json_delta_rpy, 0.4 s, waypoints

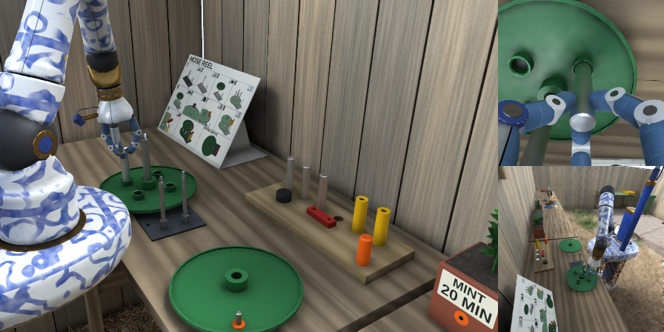R 322 309 130, 11 -1 -99, 47 88 4, 16, tips 0 -14 146, 15 8 146, -15 9 146. Base. Camera -22 -800 613, 50 75 -42, 84 -55 2

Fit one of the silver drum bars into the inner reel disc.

{"arm": {"position": {"x": 0.6, "y": 0.2, "z": -2.1}, "rotation": {"roll": -0.8, "pitch": -0.1, "yaw": -0.1}, "grip": 0.01, "thumb": {"thumb_x": 0.0, "thumb_y": 7.1, "thumb_z": -4.0}, "index": {"index_x": -9.5, "index_y": -5.0, "index_z": -5.0}, "middle": {"middle_x": 9.0, "middle_y": -4.4, "middle_z": -4.5}}, "base": {"forward": 0.0, "left": -0.2, "turn_left": 0.0}}
